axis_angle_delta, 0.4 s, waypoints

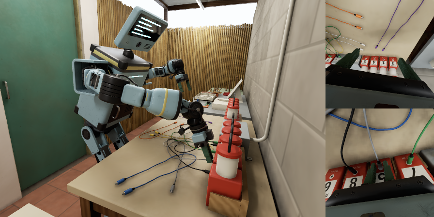R 672 -277 52, 42 -1 -91, 0 100 -1, 21. L 395 330 235, 41 -10 -91, 25 97 1, 110. Base. Camera 728 -930 413, -37 90 -25, 92 39 3

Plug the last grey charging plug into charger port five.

right position: -2.7 -1.5 3.8; rotation: 0.00 -0.01 -1.00 8.6
left position: 0.0 0.0 0.0
base: 0.0 0.0 0.0
